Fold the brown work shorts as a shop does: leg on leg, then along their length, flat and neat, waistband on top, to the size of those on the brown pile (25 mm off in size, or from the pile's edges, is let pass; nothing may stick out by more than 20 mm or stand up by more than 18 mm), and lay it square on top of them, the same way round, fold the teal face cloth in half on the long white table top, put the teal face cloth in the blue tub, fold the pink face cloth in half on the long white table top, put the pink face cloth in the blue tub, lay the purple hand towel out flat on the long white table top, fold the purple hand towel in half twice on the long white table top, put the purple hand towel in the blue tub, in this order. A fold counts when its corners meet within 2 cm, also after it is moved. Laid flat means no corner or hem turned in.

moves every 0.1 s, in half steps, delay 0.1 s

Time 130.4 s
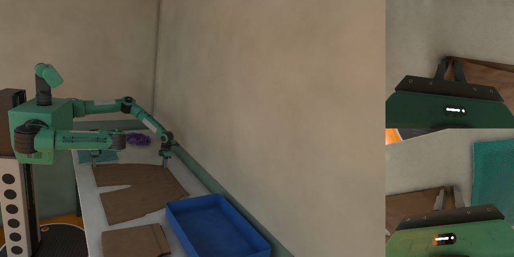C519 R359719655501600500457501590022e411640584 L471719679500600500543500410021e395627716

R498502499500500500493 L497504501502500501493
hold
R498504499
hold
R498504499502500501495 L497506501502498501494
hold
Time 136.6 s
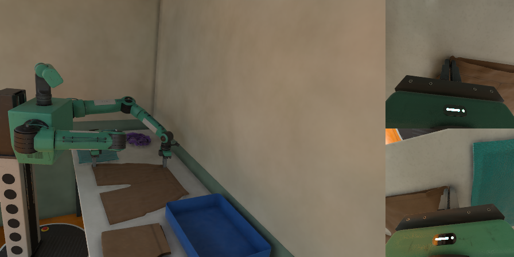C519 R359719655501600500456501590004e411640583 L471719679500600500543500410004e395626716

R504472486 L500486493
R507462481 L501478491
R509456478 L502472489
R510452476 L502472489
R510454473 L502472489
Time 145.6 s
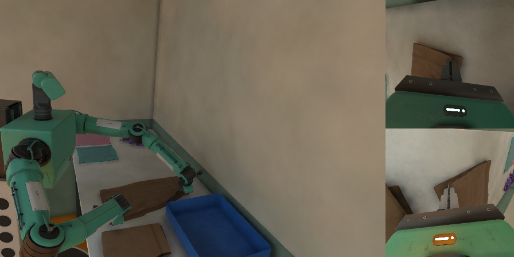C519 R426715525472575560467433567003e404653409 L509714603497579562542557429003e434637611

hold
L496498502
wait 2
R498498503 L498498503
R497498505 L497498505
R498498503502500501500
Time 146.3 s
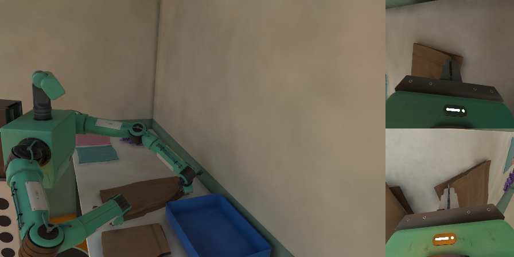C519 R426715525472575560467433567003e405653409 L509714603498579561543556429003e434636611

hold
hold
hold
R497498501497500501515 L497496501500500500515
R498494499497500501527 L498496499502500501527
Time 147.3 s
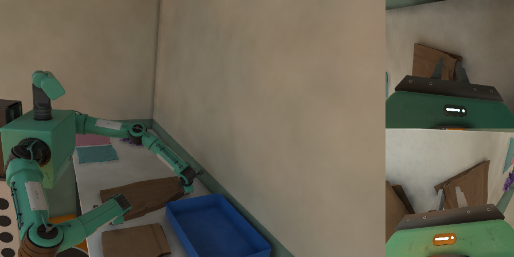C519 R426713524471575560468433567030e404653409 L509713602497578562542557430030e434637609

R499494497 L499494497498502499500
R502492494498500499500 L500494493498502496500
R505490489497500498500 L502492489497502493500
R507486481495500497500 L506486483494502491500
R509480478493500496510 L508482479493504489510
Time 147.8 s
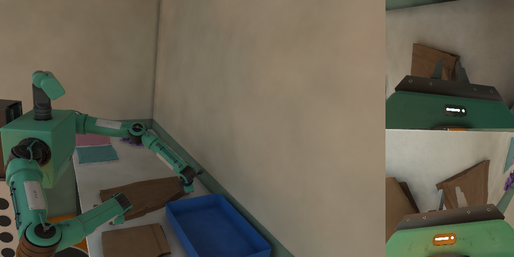C519 R428711521472576558467435569030e403651407 L511711599501580560543553428030e434635610

R508476479490500496500 L506478483491506487500
R507474481489500495500 L501476487489504488500
R507472485485500493500 L498472492483502489500
R506470487480500490500 L493472493480502494500
R506470490479500489500 L489468495478502498500
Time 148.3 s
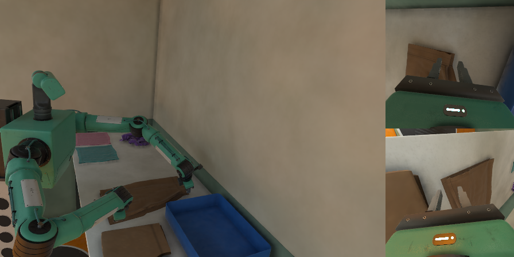C519 R431704515477584549464446576040e403646406 L512705595511586549545540420040e434626619

R505468492478500491500 L487466494478502498500
R504468493479500492500 L485464493478502498500
R503468495482500491500e524474518 L485468493479502499500
R502474497485500493500 L489472495484502499500
R500482500489500495500 L489480498489500498500
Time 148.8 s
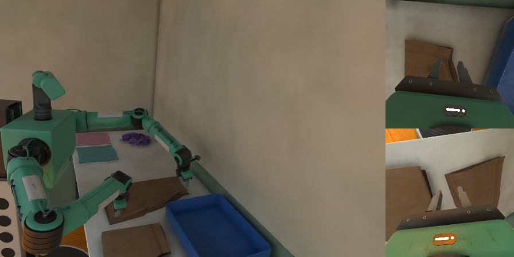C519 R432696513484593533460464584040e408639409 L509696593514594532544523413040e432620632

R499490502 L494488498
hold
L497498501
hold
R499498502498500499492 L494498501499500502491
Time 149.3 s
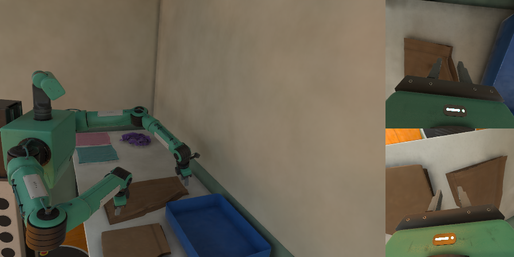C519 R432695513485594531460466585040e409639410 L508695592515594530545521413040e431619633

R498498506497498498500 L489498495497500501500
R497500512495498497500 L480500487494498501500
R498500518493498496500 L466500479492494502500
R498502522492496495500 L457502470491492504500
R498504525490496494500 L453504466490492505500e497496505
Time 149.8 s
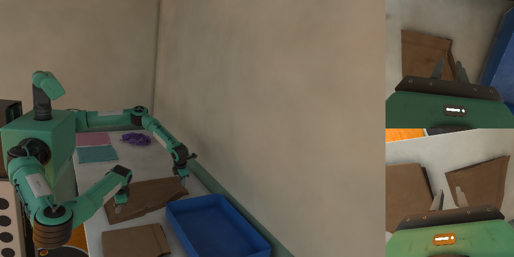C519 R432696517487596525457472586032e414639414 L502696587512596525547517414031e431619635

R500506526488496493500 L451506465487492506500
R499506523488496493500 L453506466487492506500
R499508523488496493500 L452510467487492506500
R501512522487496494500 L455510467488492504500
R501512522487494494500 L458510469485492505500
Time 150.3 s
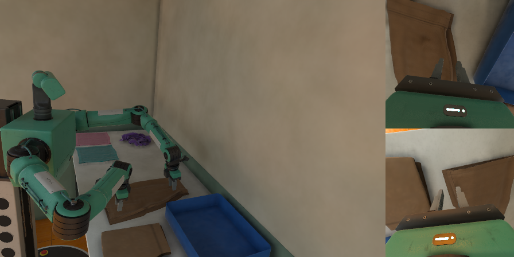C519 R433698523493599514453484587032e423638424 L490698577506599515553509416031e430619639

R500512519488494493500 L460512470485492505500
R499514516488496493500 L462514471487492506500
R500516514486496491500 L463516469487492506500e501514503
R502518515488496493500 L466518471488492504500
R499520516492496495500 L467520474491494504500
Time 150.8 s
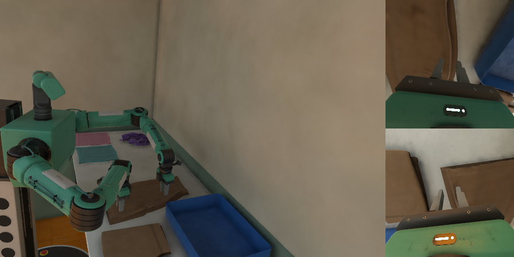C519 R434703527499600502448498585032e431639434 L480703569501600502559502419031e430623641

R498526515495498497500 L467524477493496503500
R499534513 L469534478
R499542513 L474542481
R499544509 L484542488
R498540503e502516508 L493538496
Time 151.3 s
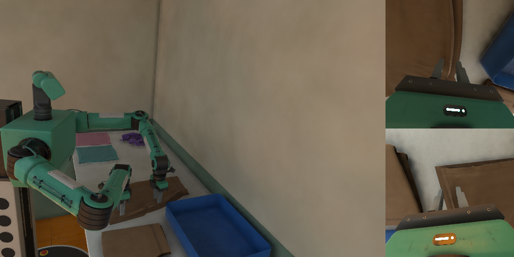C519 R434712530500600500447500585032e433643439 L474712564499600500561500420031e430627640

R497530501 L496530500
R497520501 L497522501
R497510501
hold
L499498502
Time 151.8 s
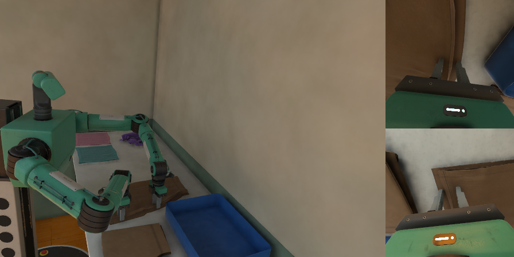C519 R434718530500600500447500585032e433646440 L473718563499600500560500420031e431632639

hold
R499500502500500500494 L499498502500500500493
R500500500 L500498500501498498500
R498498499500500500488 L498498499501498498493
R499498497 L498498499
R499498497500500500492 L500498500498500499494
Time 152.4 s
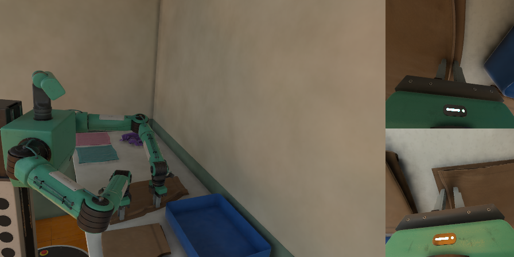C519 R434718530500600500447500585020e433646439 L474718563500600500561500421018e431632639

L501498498
R500498500500500500497 L498500499500500500496e501494491
L498500499e503498492
R499500497500500500495 L499498497501500498495
hold
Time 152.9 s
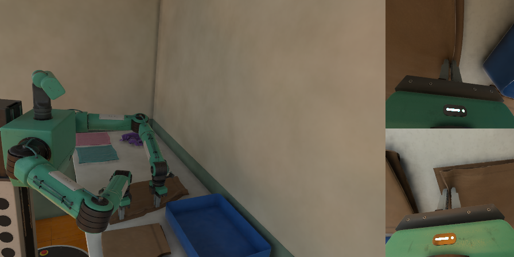C519 R434718529500600500447500585003e433646439 L474718562500600500561500421002e431631638

R498498499 L500498500
R498498499 L500498500
R499498497 L499498497
hold
R501500498
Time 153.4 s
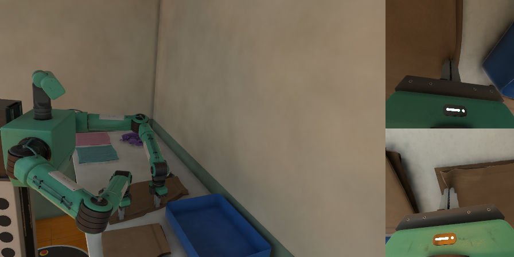C519 R435718529500600500447500585003e432646438 L474718562501600500561500421002e431631637

L500498500
hold
R497498501
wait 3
R498498499 L498498499
R499498497
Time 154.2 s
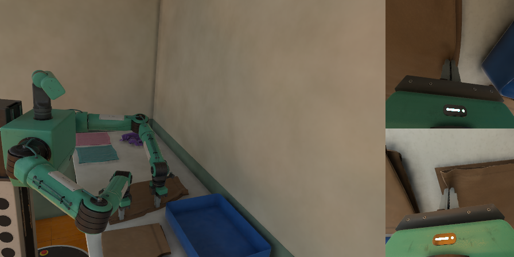C519 R435718529500600500447500585003e432646438 L475718562501600500561500421002e431631637

R500496496 L499496497
R500496496 L503496495
R500496496 L503496495
R503496495 L502496494
R503496495 L502494494
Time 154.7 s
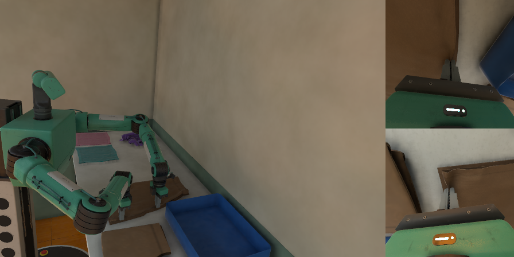C519 R435718527500600500447500585003e432645437 L475718561500600500561500421002e431631636

R500496496 L502496497
R500496496 L501496498
L501496498
R498498499
hold
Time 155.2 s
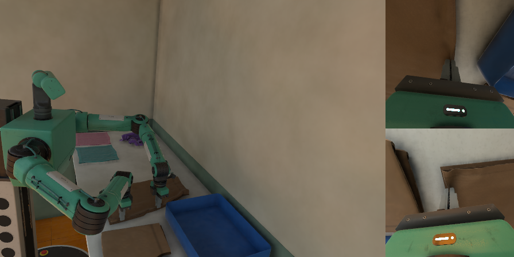C519 R436717526500600500447500585003e431645435 L476717559500600500561500421002e432631635

hold
R500500500498502499514 L497500501500500500514
L498500499
R498500499
L498500499
R498500499 L498500499499502502500
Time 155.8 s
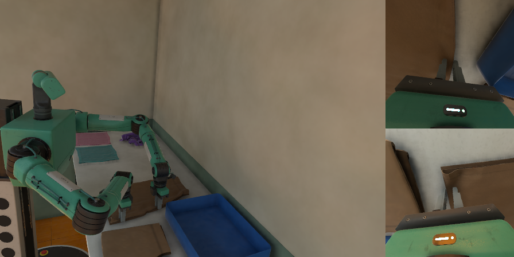C519 R436718526500600500448500585017e431645435 L476717559500600500561500421016e432632634

L500500500
R504500493 L503500495
R507498485 L506498487
R506498483 L510498485
R507498485 L509498486
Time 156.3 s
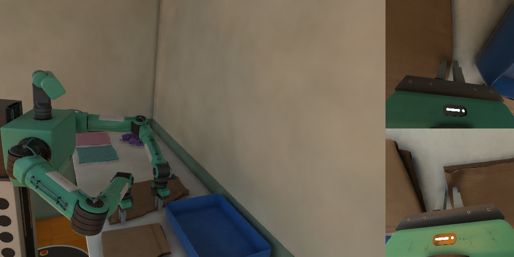C519 R438718523500600500448500586017e429644433 L478717557499600500561500420016e432633631

R507496485 L506498490
R506496487 L505496492
R504492490 L505492492
R504488490 L505488492
R503484492 L504482493
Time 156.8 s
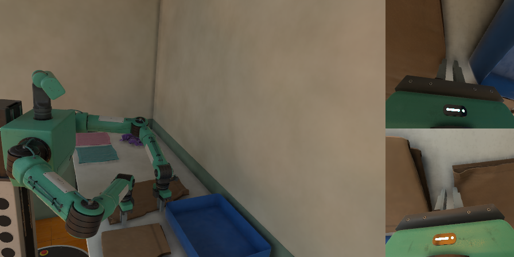C519 R440717520500600500448500585017e427643430 L480717554499600500561500420016e433633628

R502480494500500500514 L502478497498500499514
R500468500e498496496 L499468502e500480500
R498458503e503480502 L493460507
R495456504 L492454509
R497454505 L492454509
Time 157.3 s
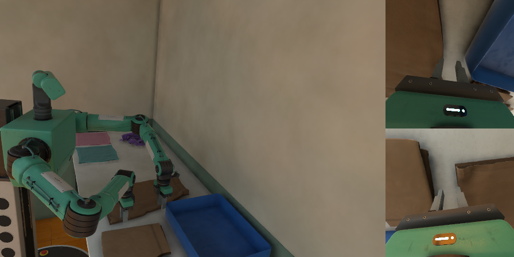C519 R440709519500600500448500586031e427639428 L480709554500600499561499420030e433628630

R497454505 L494454510
R497458505 L492458509
R498474503 L494472506
R498490503
L499500502502500501500
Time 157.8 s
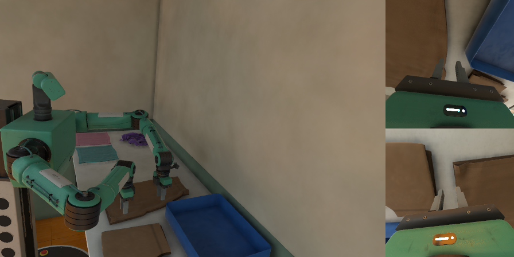C519 R440700519500600500448500585031e427635428 L479699555500600499561499420030e432624632

hold
R497498501
R497498501498500499530 L496498502500500500530
R502496504498506499500 L492496509498506499500
R507496507500512500500 L485494516498512499500e497492517
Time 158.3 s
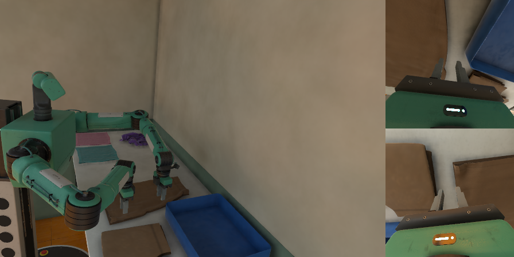C519 R440700519500600499449501586047e427635429 L479700555499600500560500420053e432624633

R514494511500518500500 L477494526500520500500
R518494513500524500500 L469494530501526498500
R519494515500528500500 L468494536500530500500
R523492517500532500500 L466492538500534500500
R522494518500532500500 L464494539500534500500
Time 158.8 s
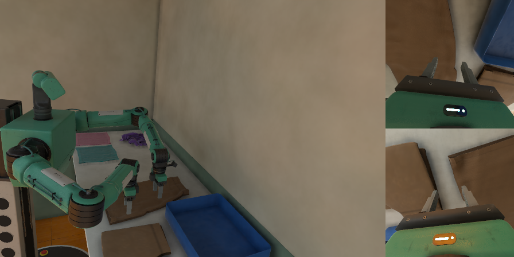C519 R445699522500600499468500595061e430635432 L472698563500600500540500409060e429621643

R519496519500532500500 L464496539500534500500
R519496519501532498500 L465496537500534500500e483494541
R520496520499530497500 L468496536500534500500e484494537
R519496519498530499500 L468498536500534500500e483498539
R518496521500532500500 L468498536500534500500e483502539
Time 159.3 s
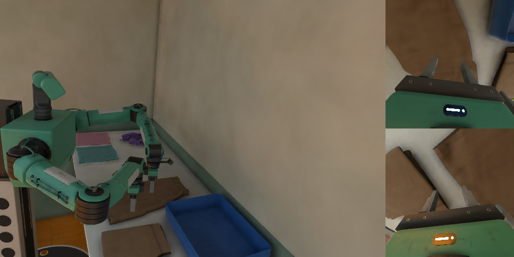C519 R451698527500600499497501600061e433635438 L463698573501600500509500400060e424620655

R518498521500532500500 L468498536500534500500e483500534
R516500520500532500500 L469498535502534501500
R516498520500532500500 L470498533502534501500
R516498520501532498500 L470498533500534500500
R514500526501532498500 L468500536500534500500
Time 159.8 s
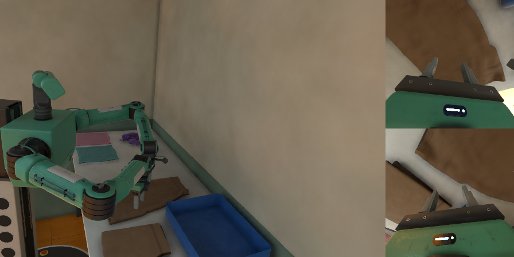C519 R456698533500600499528501596061e436636443 L455698582501600500476500403060e419619665

R515502528500532500500 L466502538500534500500
R515506533500532500500 L466506538500534500500
R513508536500532500500 L466510538499534502500
R511510538498532499500 L465512540499534502500e472504537
R511514538499532497500 L468514539500534500500e474500531
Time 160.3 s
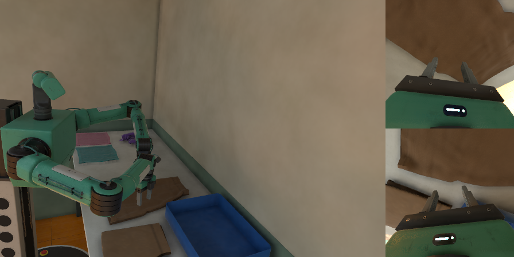C519 R460699541499600500556501583061e440638453 L446700592500600499446500416060e411621676

R510516537501532498500e511508538 L470514536501534498500e475506529
R507518533500532500500 L472518532500534500500
R507520530500534500500 L475520529502534501500
R505524527501534498500 L478524524502534501500
R503524518501532498500 L485524516500534500500
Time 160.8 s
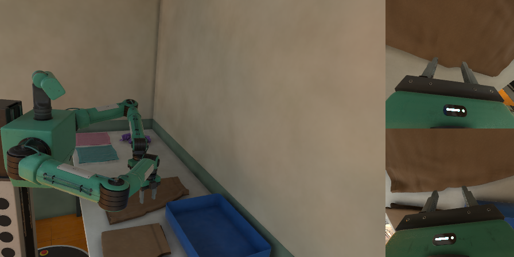C519 R463705551500600499579501561061e443641462 L439705602500600500422500438060e405623683

R501528510500530500500 L489526510500532500500
R500536504500520500500 L493534503500520500500
R500540500 L497540501500508500500e509516494
R498538499 L498536499
R498530499501500498500 L498528499
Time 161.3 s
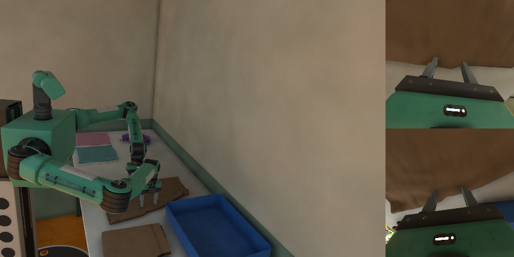C519 R464714553500600499589501546061e443646465 L438714604500600500411500454060e405627683

R497516498 L498516499
hold
R498498499500500500497
R498498499500500500509
hold
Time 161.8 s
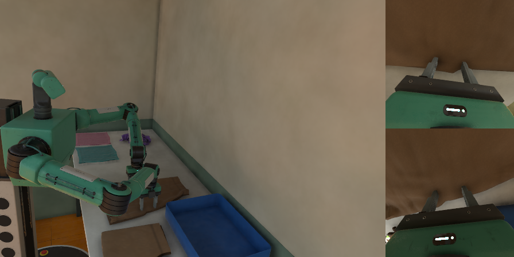C519 R464718553500600499589500546058e443647464 L438717604500600500411500454060e405629683

hold
hold
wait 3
R499498497 L499500494
hold
R499498497
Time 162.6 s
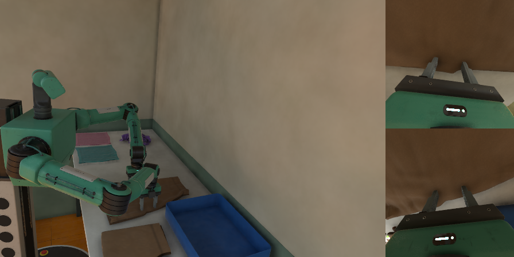C519 R464718553500600499589500546060e443647464 L438718603500600500411500454060e405629683

hold
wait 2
R498502499 L498500499
R498504499 L498504499
R498506499 L498504499
R498506499 L498504499
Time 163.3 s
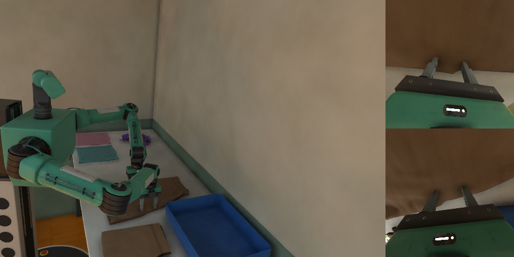C519 R464718553500600499589500546060e443647464 L438718603500600500411500454060e406629683

R498506499
L500504500
hold
R498506499 L498504499
hold
hold
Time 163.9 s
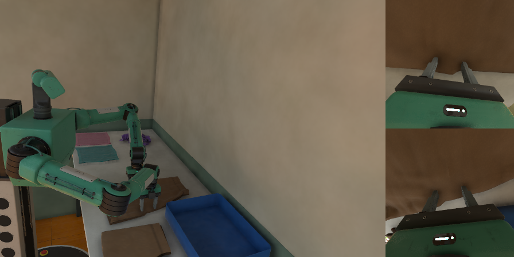C519 R464719553500600500589500546060e443648464 L438718603501600500411501454060e406629682

hold
R498506499500500500490 L497504501500500500490
R498506499500500500490 L497504501500500500490
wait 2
R497504498500500500493 L498504499499500502492
hold
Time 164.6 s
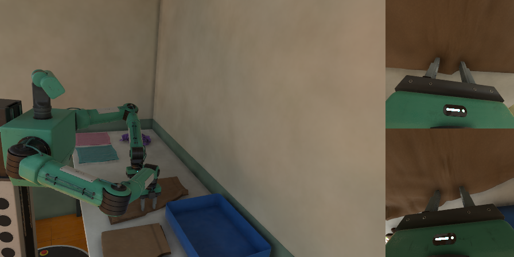C519 R464719553500600500589500546044e443648464 L438719603501600500411501454044e406629682

R499506497 L498504499500500500500
hold
R498504499500500500490 L497504501500500500490
R498506499500500500490 L497506501500500500490
hold
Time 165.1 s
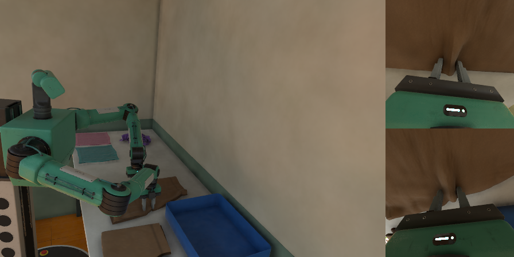C519 R464719553500600500589500546035e443648464 L438719603501600500411501454034e406630683

L498504499
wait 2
L497504501499500502503
hold
L498504499500500500497
hold
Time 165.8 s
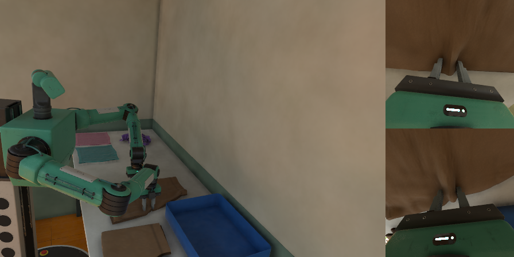C519 R464719553500600500589500546035e443648464 L438719603501600500411500454035e406630683

R498504496500500500490 L497504501500500500490
R498504496500500500490 L497506501500500500490
R498506499500500500490
L497504501
R498506499499500502490 L497504501502500501491
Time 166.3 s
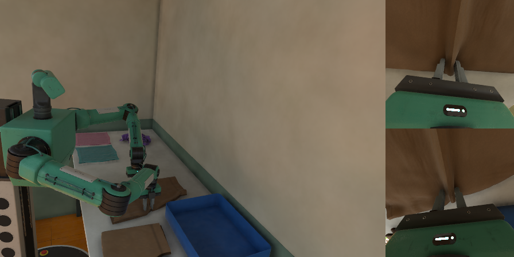C519 R464719553500600500589500546026e443648464 L438719603501600500411501454025e406630683

hold
L498506499499500502491
hold
R498504499 L497506501500500500504
hold
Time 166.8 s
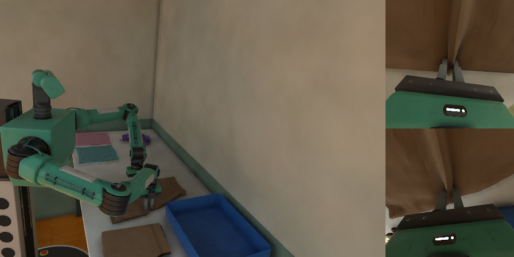C519 R464719553500600500589500546017e443648464 L438719603501600500411500454014e406630683

R499506497 L498504499
hold
R498506499500500500492 L498506499500500500491
R498506499500500500492 L498504499500500500491
R498506496498500499494 L497504501500500500493
R498506496498500499494 L497506501500500500494
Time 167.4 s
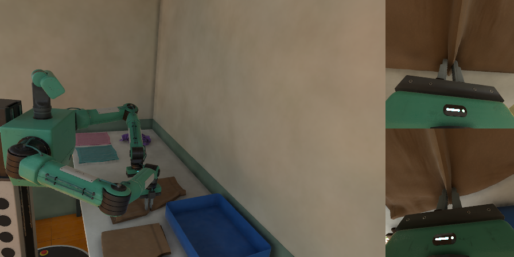C519 R464719553500600500589500546008e443648464 L438719603501600500411501454008e406630683

hold
R498506496500500500500
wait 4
R498500496 L497500501
R498492496 L497492501
R499480497 L499480502
